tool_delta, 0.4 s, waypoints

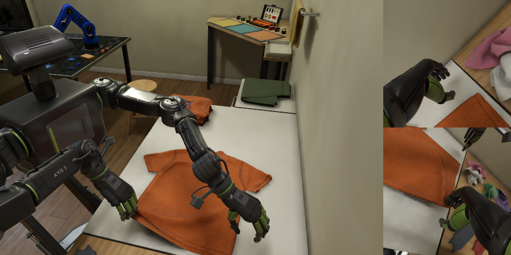R -229 685 583, -13 99 5, 93 14 -34, 42, tips 15 18 124, 21 76 125, 4 76 126, -13 76 122, -28 78 109. L 142 687 483, 14 99 -8, -86 16 48, 41, tips 15 -19 124, 21 -75 125, 4 -75 125, -13 -76 122, -28 -78 109. Base. Camera 776, -1 56 83, 100 2 0

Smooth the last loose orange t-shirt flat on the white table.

R500504502500500500490t500505500i500496500m500495499r500494500l500494500 L478536473500500500501t500499500i500500500m500500500r500500500l500500500 B500500500
